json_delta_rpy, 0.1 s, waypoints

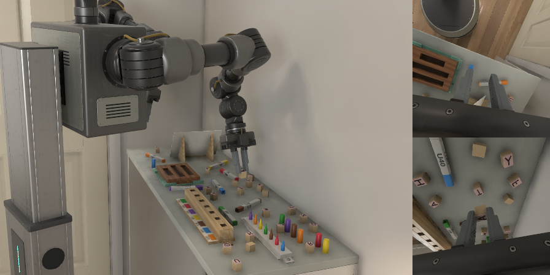R 513 -146 89, -7 -36 -93, 98 -20 0, 19. L 397 281 195, -17 3 -99, 17 99 0, 29. Base. Camera -524 -1244 597, 60 75 -26, 78 -62 3

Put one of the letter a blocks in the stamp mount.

{"right": {"position": {"x": -12.6, "y": 37.3, "z": -1.2}, "rotation": {"roll": 0.0, "pitch": 0.0, "yaw": -25.0}, "grip": 0.07}, "left": {"position": {"x": 0.2, "y": -0.1, "z": -0.8}}}
